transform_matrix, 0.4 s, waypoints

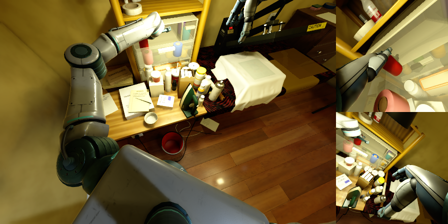R 611 0 578, 0 0 -100, 88 47 0, 93, tips 15 -10 122, 21 103 119, 4 105 123, -13 105 119, -28 101 98. L 711 438 360, 10 15 -98, -56 -81 -18, 26, tips 56 -104 74, 27 -140 93, 5 -150 96, -17 -142 93, -39 -120 81. Camera 110 28 774, 45 21 -87, 42 -91 0
right matrix: -0.474 0.881 0.001 0.611 0.881 0.474 0.000 0.000 0.000 0.001 -1.000 0.578; gripper: 0.093; thumb: 0.015 -0.010 0.122; index: 0.021 0.103 0.119; middle: 0.004 0.105 0.123; ring: -0.013 0.105 0.119; little: -0.028 0.101 0.098
left matrix: 0.824 -0.558 0.098 0.711 -0.566 -0.811 0.147 0.438 -0.002 -0.177 -0.984 0.360; gripper: 0.026; thumb: 0.056 -0.104 0.074; index: 0.027 -0.140 0.093; middle: 0.005 -0.150 0.096; ring: -0.017 -0.142 0.093; little: -0.039 -0.120 0.081

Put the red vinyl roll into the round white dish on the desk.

right matrix: -0.474 0.880 0.000 0.611 0.880 0.474 -0.001 0.000 -0.001 0.000 -1.000 0.578
left matrix: 0.824 -0.558 0.101 0.711 -0.567 -0.810 0.148 0.426 -0.001 -0.179 -0.984 0.350; gripper: 0.025; index: 0.027 -0.139 0.093; middle: 0.005 -0.150 0.097; ring: -0.017 -0.143 0.091; little: -0.040 -0.120 0.081
